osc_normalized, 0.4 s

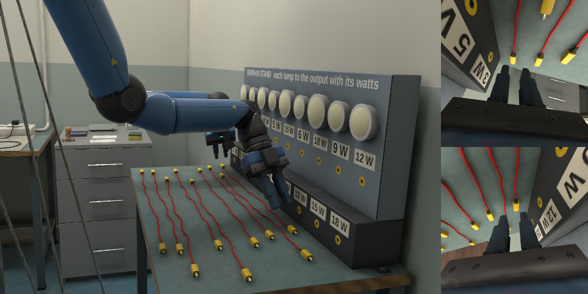R 553 -170 61, 21 -56 -80, 98 14 16, 21. L 553 328 61, 21 56 -80, -98 13 -17, 21. Base. Camera 186 -963 361, 27 94 -20, 96 -27 3

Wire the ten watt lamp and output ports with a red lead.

[0.060, -0.068, -0.106, 0.000, 0.000, 0.000, 0.56, 0.049, 0.066, -0.107, 0.000, 0.000, 0.000, 0.56, 0.000, 0.000, 0.000]
